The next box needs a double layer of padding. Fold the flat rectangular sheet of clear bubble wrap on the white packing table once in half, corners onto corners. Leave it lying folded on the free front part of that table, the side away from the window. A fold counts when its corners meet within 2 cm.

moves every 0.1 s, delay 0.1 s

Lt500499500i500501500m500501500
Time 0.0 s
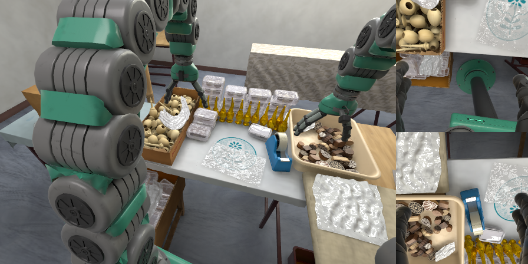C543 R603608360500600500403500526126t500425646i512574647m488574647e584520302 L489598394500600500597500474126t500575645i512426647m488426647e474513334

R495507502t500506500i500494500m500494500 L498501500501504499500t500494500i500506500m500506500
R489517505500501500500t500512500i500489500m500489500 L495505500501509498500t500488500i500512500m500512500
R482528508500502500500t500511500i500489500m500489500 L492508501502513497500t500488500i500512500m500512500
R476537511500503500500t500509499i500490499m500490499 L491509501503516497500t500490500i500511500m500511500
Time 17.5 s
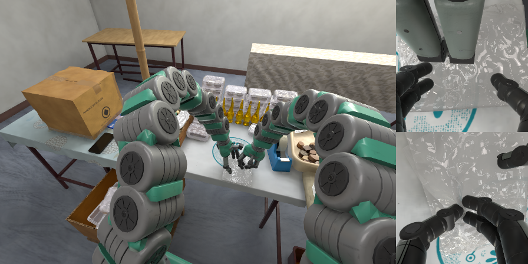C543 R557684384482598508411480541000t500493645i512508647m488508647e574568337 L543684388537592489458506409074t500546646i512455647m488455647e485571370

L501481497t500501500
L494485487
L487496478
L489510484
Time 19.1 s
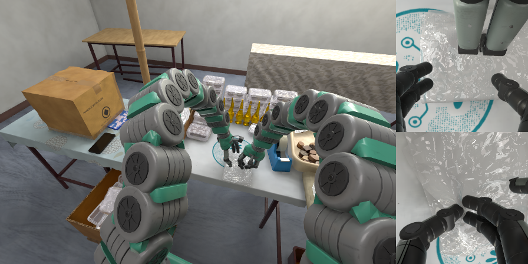C543 R557684384482598508411480541000t500493645i512508647m488508647e574568337 L544681395537592488458505410075t500547646i512455647m488455647e486571371

L500504500
L501490500t500499500
L501481498
L495484487
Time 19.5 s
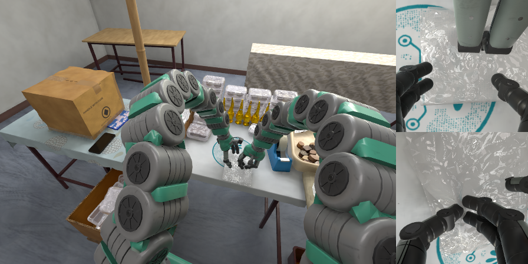C543 R557684384482598508411480541000t500493645i512508647m488508647e574568337 L544681395537592489458506410075t500546645i512455647m488455647e487573372

L489496477
L490512481
L494520494
L497516500
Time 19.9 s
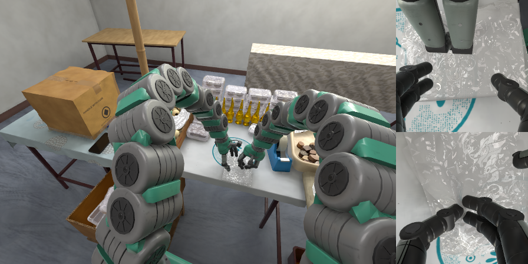C543 R557684384482598508411480541000t500493645i512508647m488508647e574568337 L541680389537592489458507410074t500546645i512455647m488455647e482569369

hold
hold
hold
L496503500
L492503501500499500500t500501500
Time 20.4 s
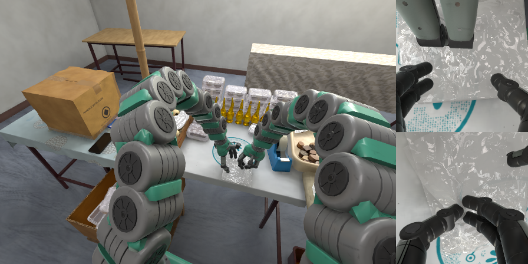C543 R557684384482598508411480541000t500493645i512508647m488508647e574568337 L540684389537592489458506409074t500546645i512455647m488455647e482571370

L490503502
L490503502
L490503502
L490503503t500503501
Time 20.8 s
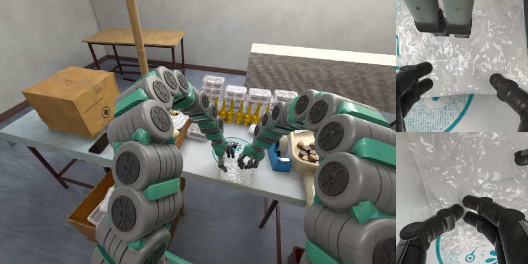C543 R557684384481598508411480541000t500494645i512509647m488508647e574568337 L537684390538592489459506409072t500544645i512455647m488455647e479571370

L489503503t500504501m500501500
L491501502
L496492501t500504500m500501499
L503484497
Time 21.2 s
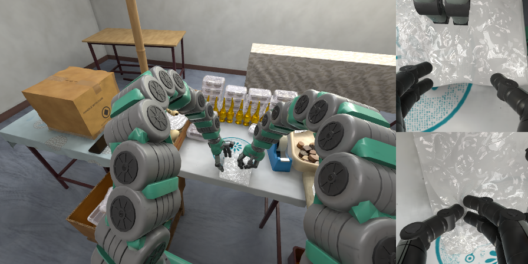C543 R557684384481598508411480541000t500494645i512509647m488509647e574568337 L533683391538592489459506409074t500546646i512455647m488455647e476571371

L516486485t500501500
L524496476t500499500m500499501
L516510483t500498500m500499501
L503519493
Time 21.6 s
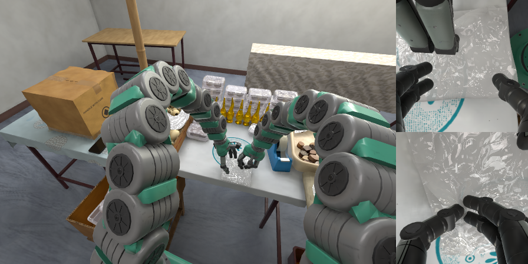C543 R557684384481598508411480541000t500494645i512509647m488509647e574568337 L539679385537592490459506409076t500548646i512455647m488455646e480567367

L498515499
L497505500
L495503500m500501500
L492503500
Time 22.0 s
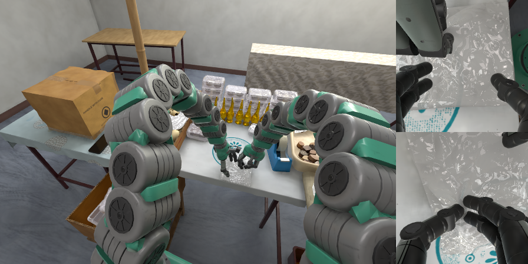C543 R557684384481598508411480541000t500494645i512509647m488509647e574568337 L539684383537592489459506409074t500546645i512455647m488454647e481570368

L489503500m500502500
L488503500t500503500
L487503500t500505500m500503500
L486503500t500507500m500504500
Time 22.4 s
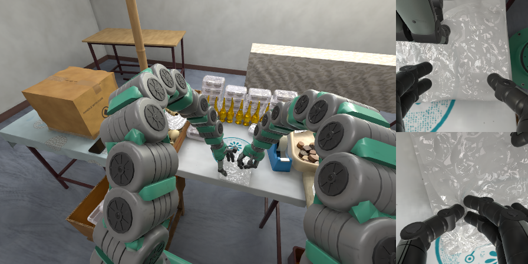C543 R557684384481598508411480541000t500495644i512510647m488509647e574568337 L536684383538592489459506409070t500541645i512455647m488453647e478570368

L486503500t500509500
L487501500t500511501
L494491499t500509500m500504500
L502483500t500510500m500504500
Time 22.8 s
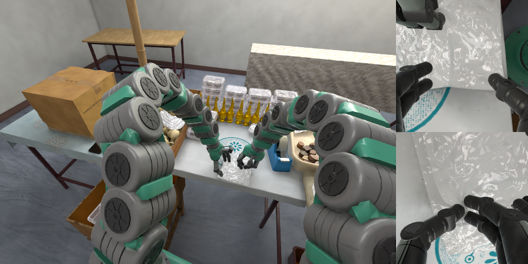C543 R557684384481598508411480541000t500495644i512510647m488509647e574568337 L531683383538592489459506409072t500544645i512455647m488455646e473569368

L514486510t500504500m500501500
L523495520t500497500m500499500
L527500524t500495500m500498500
L526502522
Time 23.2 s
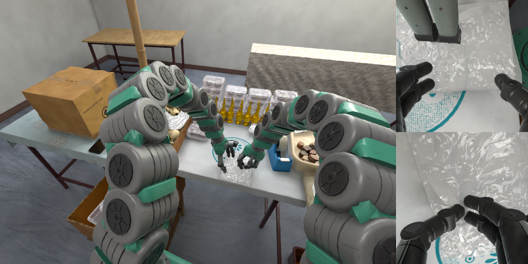C543 R557684384481598508411480541000t500495644i512510647m488509647e574568337 L538679388537592488459505409077t500550645i512455647m488457646e478567368

L516511514
L504519506
L498516501
L497506500
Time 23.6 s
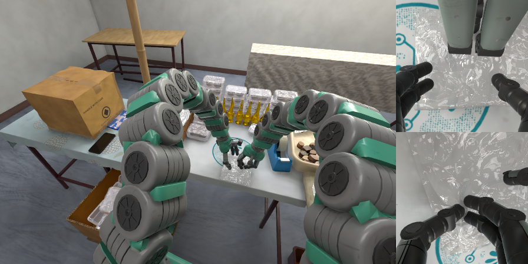C543 R557684384481598508411480541000t500495644i512510647m488509647e574568337 L543684393537592489459506409074t500547645i512455647m488455646e486572371

L495503502
L493503504
L491503505
L489503506t500500501m500498501
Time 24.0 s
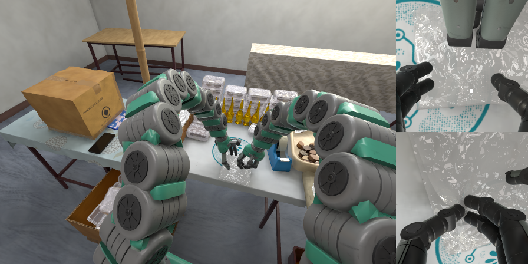C543 R557684385481598508411480541000t500495644i512510647m488509647e574568337 L541684394538592489459506409073t500546645i512455647m488457646e484573372

L489503507
L488503507
L489503506
L490502506t500501500m500497500
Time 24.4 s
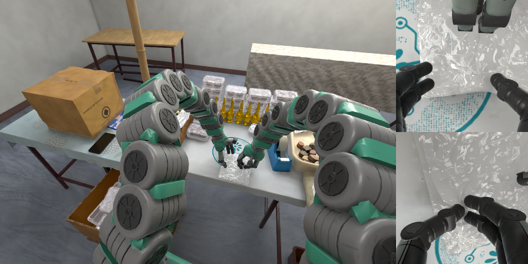C543 R557684385481598508411479541000t500495644i512511647m488509647e574568337 L537684397538592489459505409073t500545646i512455647m488456647e482573373

L495492504m500498500
L501483502t500502500
L503486500t500501500m500499500
L501495500m500501500
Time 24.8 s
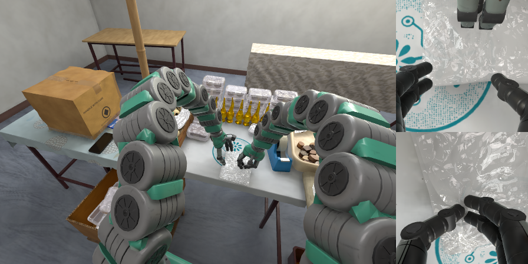C543 R557684384481598508411480541000t500495644i512511647m488509647e574568337 L536680398537592489459506409075t500546646i512455647m488454647e480571372

hold
L500500500
hold
L500500498
L500499486
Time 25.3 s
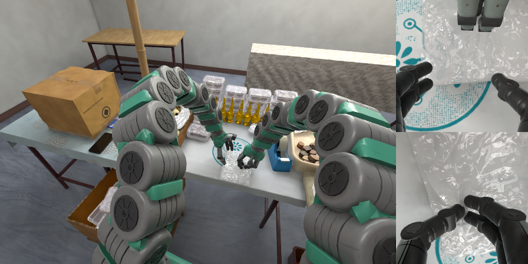C543 R557684384481598508411480541000t500495644i512511647m488509647e574568337 L536679398537592489459506409075t500547646i512455647m488454647e480570372

R501506500 L499500475500501500500e491496491
L498509480
R501505499 L498517491
R501501499 L498515497
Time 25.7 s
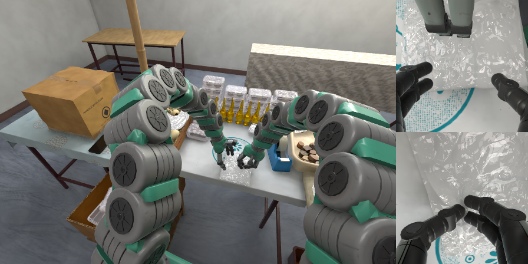C543 R557684384481598508411480541000t500495644i512511647m488509647e574568337 L536680391537592489458506409075t500547646i512455647m488455647e478569369

R500498500t500513493m500486494 L500507500
R500498500t500507496i500490496m500491496
Rt500496499i500499498m500501498 L500502500
Rt500488501i500506499m500507499 Lt500499500
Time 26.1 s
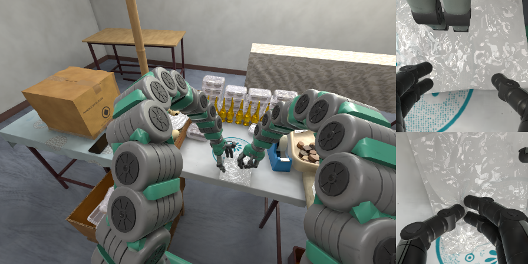C543 R557683384481598508411480541000t500494644i512510647m488509647e574568337 L535684390537592489458506409075t500547646i512455647m488455647e478572370

Rt500487501i500507500m500509500
Rt500489502i500507501
Rt500492501
Rt500493501i500501500m500501500
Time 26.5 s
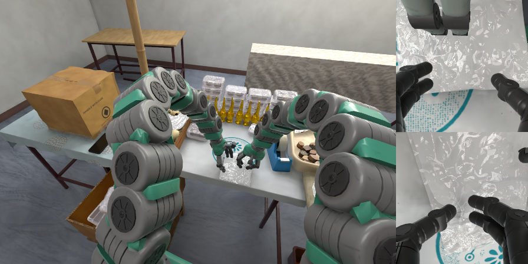C543 R557683384481598508411480541016t500484645i512516647m488517646e574567337 L535684390537592489458506409074t500546645i512455647m488455647e478572370

R500499500t500491501i500503500m500502500
R500491500t500488501i500506500m500506500
R501483500500499500500t500491501i500504500m500504500
R501483500501493500500t500494500i500508500m500508500
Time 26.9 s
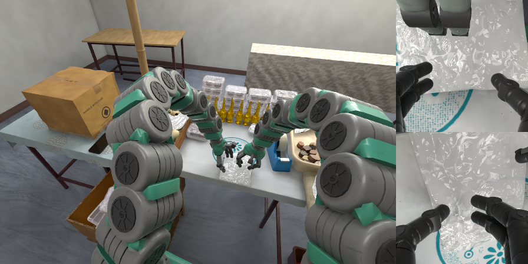C543 R557681384481598508411480541026t500476646i512519647m488519646e574566337 L535684390537592489458506409074t500546645i512455647m488455647e478572370

R501488500503487500500t500493500i500511500m500511500 Lm500501500
R502491499504484500500t500490500i500516500m500516500
R503491499504482499500t500486500i500518500m500518500 L500501500
R502490499504482499500t500483500i500519500m500519500 L499494500
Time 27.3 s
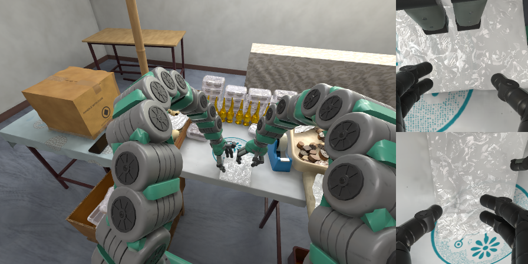C543 R558676384480598508406479526047t500466646i512530647m488530647e576563334 L535684390537592489458506409074t500546645i512455647m488455647e478572370

R502490499504482500500t500482500i500519500m500519500 L498485501
R503490499504482500500t500481500i500519500m500519500 L495476502
R503490499504482499500t500486500i500516500m500516500 L490470503
R503491499505482499500t500490499i500510499 L486470504
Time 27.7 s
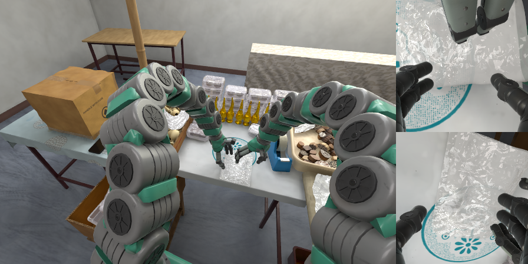C543 R559671383479597509402479495096t500443646i512556647m488556647e578560331 L534676391537592489458507409074t500546645i512455647m488455647e476567369

R503491499505482500500 L483475505m500499500
R503491499504482500500 L483480506
R504492499504482499500t500499500 L484484505
R503492498504482499500 L487488504
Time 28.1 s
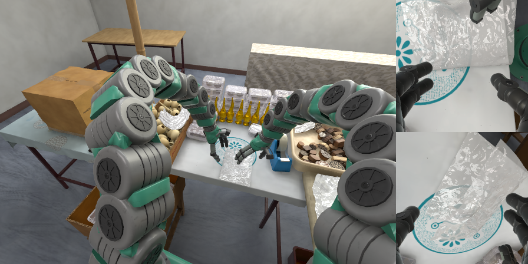C543 R560667383477597510407481467109t500436645i512563647m488563647e581559328 L527666393537592489458506409074t500546645i512455647m488455647e469560366

R503491498504482499500 L490492504
R503491498504482500500 L495496503
R504492498504482500500 L498499501
R504492498505482499500
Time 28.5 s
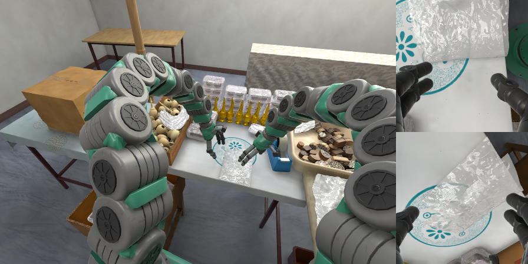C543 R562663382475596510419485443110t500436645i512563646m488563647e584557326 L523663394537592489458506409074t500546645i512455647m488455647e465558365

R504491498505483499500
R504491498504483500500
R504492498504482500500
R505493498504482499500
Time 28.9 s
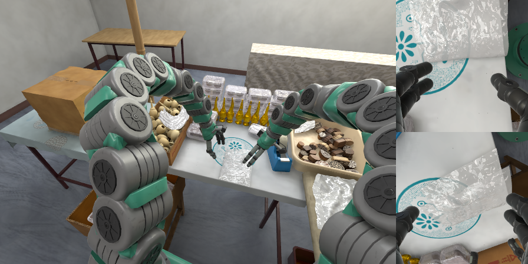C543 R563659381474596510437490423110t500436645i512563646m488563647e587556323 L523663394537592489458506409074t500546645i512455647m488455647e465558365

R505493498504483499500
R504493499504484499500
R504494499503487499500
R502497500502493500500
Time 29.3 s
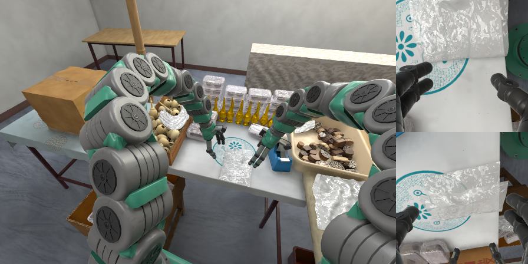C543 R565656381473596509458496409110t500436645i512563646m488563647e589556321 L523663394537592489458506409074t500546645i512455647m488455647e465558365

hold
hold
hold
R495503501 L509503497
R490507502 L518506493
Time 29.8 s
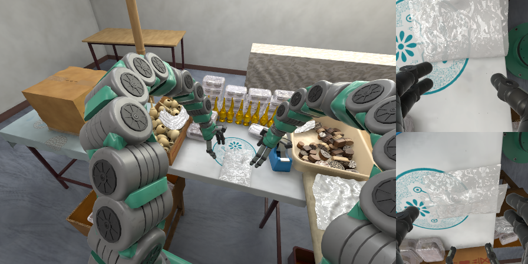C543 R565656381472596509461497408110t500436645i512563646m488563647e590555321 L523663394537592489458506409074t500546645i512455647m488455647e465558365

R485511503 L525512490
R483514504500499500500 L527518490500499500500
R483516504 L521522491
R486517504 L513523494500499499500
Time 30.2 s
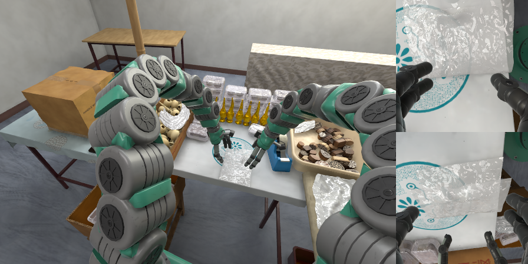C543 R560660382472596508462497408110t500436645i512563646m488563647e586558324 L533668390537592489458506409074t500546645i512455647m488455647e474560366

R489516503 L508521497
R492514502500500500500 L506518497
R495511501 L506517497
R498509501 L507516498
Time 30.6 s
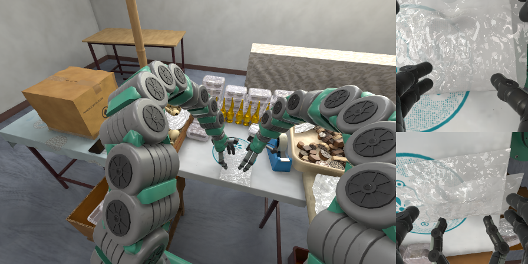C543 R555667383472596508462497408110t500436645i512563646m488563647e582562328 L537677388538592489459506409074t500546645i512455647m488455647e478566368

R500511500 L507514499
R500514500 L506512499
R501515499 L504508499
R501515499 L501504499
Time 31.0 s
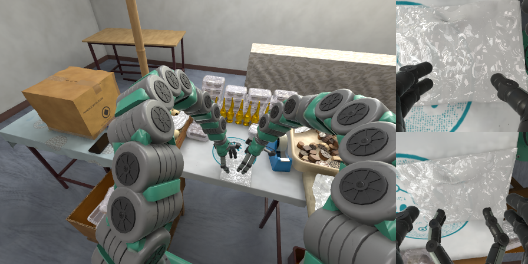C543 R554671383472596508462497408110t500436645i512563646m488563647e582565329 L540683388538592489459506409074t500546645i512455647m488455647e481571369

R502514499
R502514499 Lt500501500
R503514499 Lm500501500
R503513500
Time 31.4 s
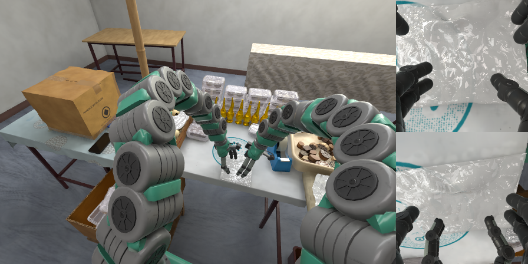C543 R555677383472596508462497408110t500436646i512563646m488563647e582570331 L540684388538592489459506409074t500546645i512455647m488455647e482571370

R502512500
R501510500
R500508499
R500505499
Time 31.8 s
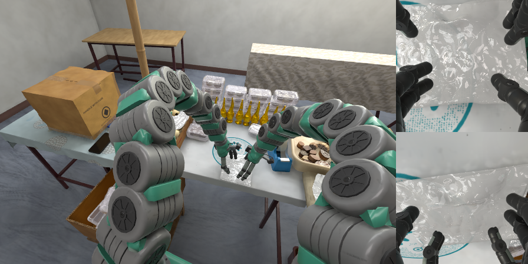C543 R556683383472596508462497408110t500436646i512563646m488563647e583573332 L540684388538592489459506409074t500546645i512455647m488455646e482571370

R500505499499500501500 Lt500501501
hold
hold
Ri500498501
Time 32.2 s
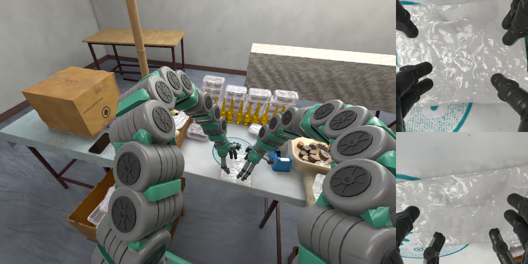C543 R556684383472596509462498408110t500437645i512564646m488563647e584574331 L540684388538592489459506409074t500546646i512455647m488455646e482571370

Rt500499500
R500506499 L497504501
L493504503501500500500
Ri500497501 L490504504
Rt500498500 L489504504
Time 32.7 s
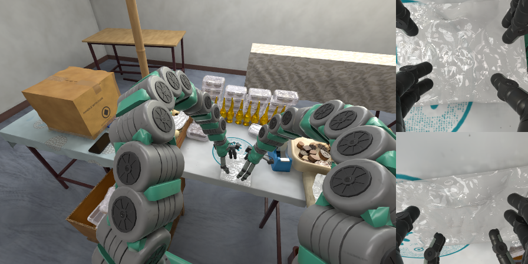C543 R556684383472595509462498408110t500437645i512564646m488563647e584574332 L539684388538592489459506409074t500546646i512455647m488455646e481571370

L488504503t500502500
L488504503
Ri500497501 L488504503
L488504504t500503500
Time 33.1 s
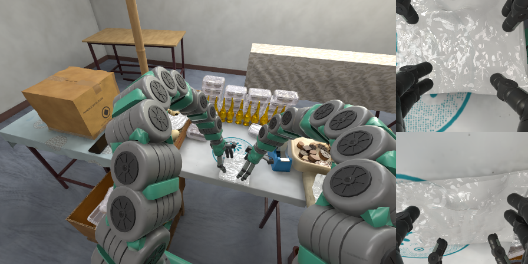C543 R556684383472595509462498408110t500437645i512564646m488563647e584574332 L536684389538592489460506408073t500545646i512455647m488455646e477572370

R500507498i500496501 L488504504m500501501
Rt500497500 L490502503t500503500
L493493502
L497486500
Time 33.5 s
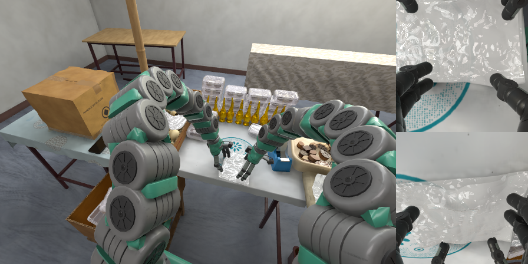C543 R556684383472595509461498408110t500436645i512563646m488563647e584574331 L532684391538592489460505408073t500545646i512455647m488455647e474572371

L506488491m500500499
Ri500496502 L513495482t500499500
Rt500499501 L516499477
L515502477t500498500m500499500
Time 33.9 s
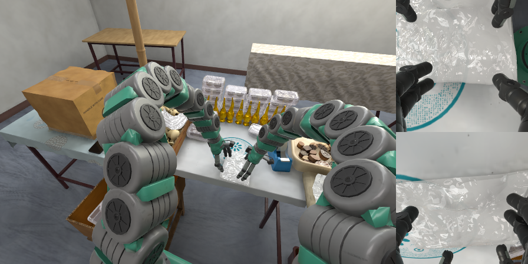C543 R556684383472595509462498408111t500435645i512563646m488563647e584574331 L534680387538592490459507409076t500548646i512455647m488456647e475567368

L509510486
Rt500501500i500498501 L502517496
Rt500505501i500497501m500497501 L498513500
Rt500508501i500495501m500495501 L497505501
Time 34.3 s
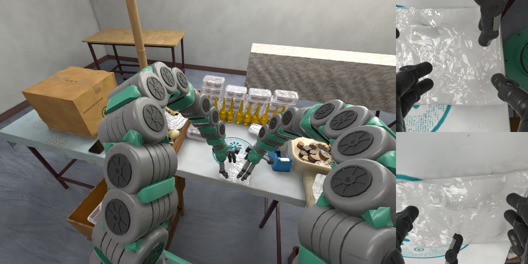C543 R556684383472595509462498408111t500435646i512563647m488563647e584573331 L537683381537592490459507409074t500546646i512455647m488455647e479569367

L496503502t500501500
L494503502
Rt500506501m500499500 L492503503
Rt500504501i500496501m500501500 L490503503t500502500
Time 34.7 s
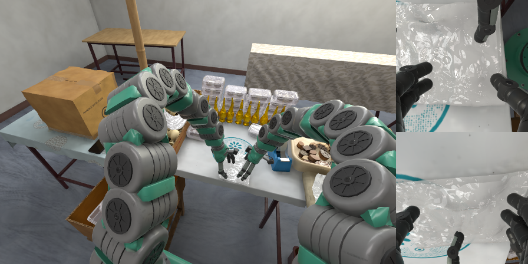C543 R556684383472595510462498408107t500437646i512564647m488559648e584574332 L536684381538592490459507409074t500545645i512455647m488454646e477569367

Rt500503501 L489503504m500502501
Rm500502499 L488503504
Rt500502500i500497500m500502499 L487503504t500504501
Rt500501500 L488503503t500505501
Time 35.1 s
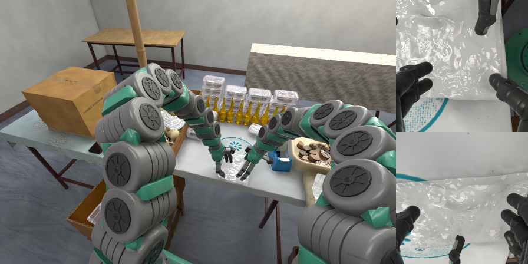C543 R556684383472595510461498408107t500437646i512564647m488559648e584574332 L534684382538592490460507409072t500543645i512455647m488454646e474570368

L488503503t500507501m500503500
L488502503t500508500
L492494502t500509500m500504500
Ri500497501 L499486502t500510500
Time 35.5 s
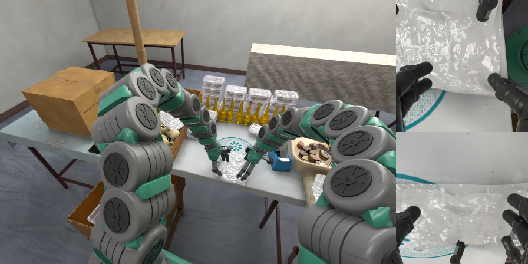C543 R556684383472595510461498408108t500438645i512564646m488561647e584574331 L529684384539592490460507409070t500542646i512455647m488454647e471570368

L513487512t500506500m500501500
L526495522t500498500m500499500
R500506499 L532500527t500496500
L531501526t500496500
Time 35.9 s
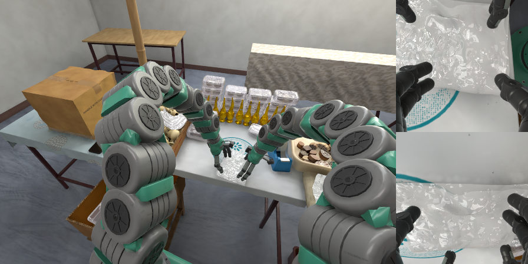C543 R556684383472595510462498408108t500438645i512564646m488561647e584574331 L534680388538592489459506409078t500551646i512455647m488456647e476568369

L519509517
L506518506
L499514501
L498505501
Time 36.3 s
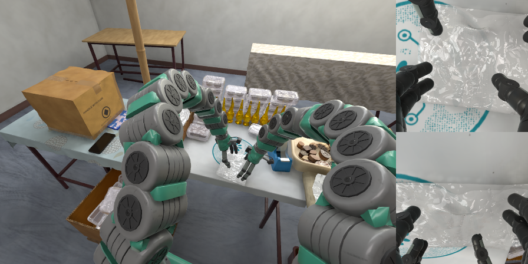C543 R556684383472596509462498408108t500438645i512564646m488561647e584574331 L542683396537592489459506409075t500547646i512455647m488456647e485573372

L496504501t500499500
R500506498 L494504502
L492504502
L490503503t500499500
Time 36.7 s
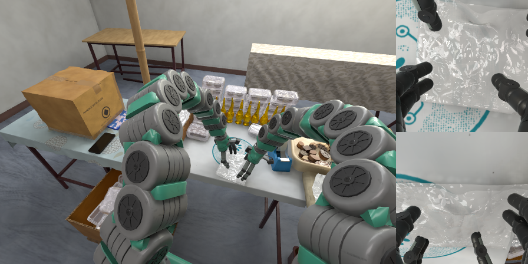C543 R556684383472595509462498408108t500438645i512564646m488561647e584574332 L541684396538592489459506409075t500547645i512455647m488455647e484574372

L489503503
L489504503
L492504502m500501500
Lm500502500
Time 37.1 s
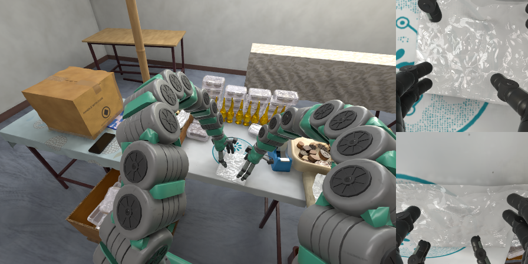C543 R556684383472595509462498408107t500438645i512564646m488561647e584574332 L538684397538592489460506409074t500545645i512455647m488454647e481574373

hold
Lm500503500
L497502501t500502501
R500507498 L497496501m500503500
L497488501501502501500m500503500
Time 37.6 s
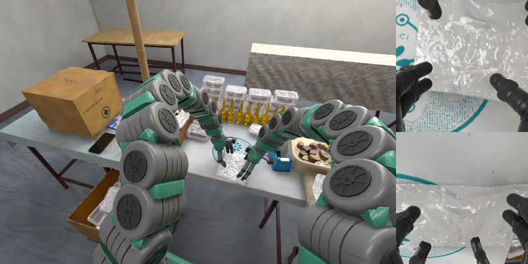C543 R556684383472595509462498408107t500438645i512563646m488561647e584574332 L537684397538592489460506409073t500545645i512455647m488454647e481574373

R500499498 L493474501501505500500
R501488498 L486464503500509500500m500499500
R502476499 L478468504500510500500m500499500e481484494
R504468499499500500500 L474477506500508500500
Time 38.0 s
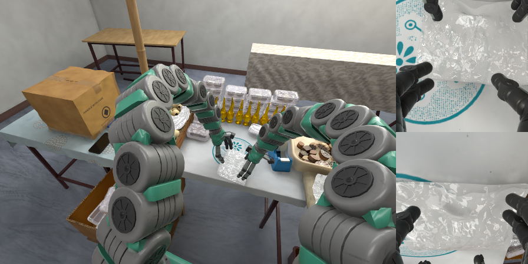C543 R556682383472596509462497408106t500438646i512562646m488561647e584572331 L533674398537592488454507412074t500547646i512455647m488456647e477567371

R507466499t500498500i500502500m500502500 L476486505500506500500
R510468498498500500500 L482493503500505501500
R511473497 L489498501
R510478498
